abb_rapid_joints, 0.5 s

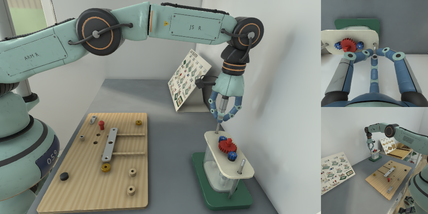R joints 4 58 32 0 86 -64, 686 -53 198, 0 0 -100, 51 86 0, 10, tips 0 -12 146, 12 7 146, -12 7 146. Torso joints 313. Base. Camera 439 -499 492, 9 86 -49, 100 -8 4
MoveAbsJ [4.4,58.0,31.6,0.1,85.6,-63.8], vmax, fine, tool0;
g_MoveTo 10.5;
Set_thumb [0.0,-12.1,145.8];
Set_index [11.8,7.0,145.9];
Set_middle [-12.3,6.5,145.9];
Set_torso [313.2];
Set_base [0.0,0.0,0.0];

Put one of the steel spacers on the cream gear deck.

MoveAbsJ [4.4,58.0,33.2,0.2,83.9,-63.8], vmax, fine, tool0;
g_MoveTo 0.0;
Set_thumb [0.0,-3.9,141.7];
Set_index [-1.7,0.6,138.9];
Set_middle [0.7,0.5,138.9];
Set_base [-0.1,-0.2,0.0];
